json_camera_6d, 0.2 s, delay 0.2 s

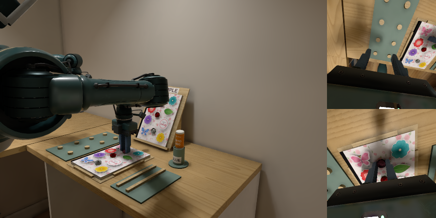R -160 165 997, -1 97 23, 75 16 -64, 23. L -387 -2 1065, -1 97 22, 78 15 -61, 57. Base. Camera 419, 2 -97 -23
{"right": {"position": [-0.160, 0.165, 0.997], "rotation": [0.661, -0.169, 0.731, 0.750, 0.164, -0.640], "gripper": 0.023}, "left": {"position": [-0.387, -0.002, 1.065], "rotation": [0.631, -0.166, 0.757, 0.775, 0.149, -0.614], "gripper": 0.057}, "base": [0.000, 0.000, 0.000]}

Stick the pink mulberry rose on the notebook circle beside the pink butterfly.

{"right": {"position": [-0.160, 0.160, 0.995], "rotation": [0.660, -0.168, 0.732, 0.751, 0.163, -0.640], "gripper": 0.034}, "left": {"position": [-0.387, -0.002, 1.066], "rotation": [0.631, -0.166, 0.758, 0.775, 0.149, -0.614], "gripper": 0.057}, "base": [0.000, 0.000, 0.000]}
